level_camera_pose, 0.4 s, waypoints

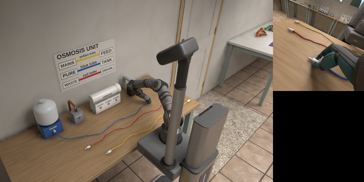R 117 1061 1398, 31 90 31, 71 0 -71, 4, tips 14 28 105, 13 51 105, 6 37 57. Base. Camera 1074, 1 56 83, 100 -2 0
R529765600531590531571500429004t500500500i500500500m500500500 B500500500

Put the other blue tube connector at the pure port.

R525759597526591533578501438000t501512496i502488496m500500498
